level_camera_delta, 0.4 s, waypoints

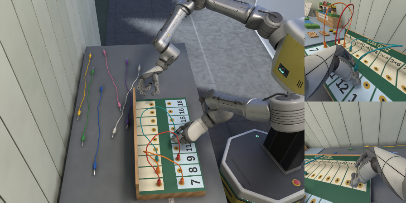R -13 936 980, 2 70 -71, -100 0 -3, 11, tips 17 32 122, 18 71 124, 6 47 80, -11 43 71. L 103 984 778, -62 71 35, 49 0 87, 11, tips 16 -31 123, 18 -71 124, 6 -47 80, -11 -43 71. Base. Camera 1056, 0 71 71, 100 0 0

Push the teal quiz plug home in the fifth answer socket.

R500500500t500501500i500499500m500500500r500500500 L500500500500500500492t501493500i500504500m500500500r500500500 B500500500
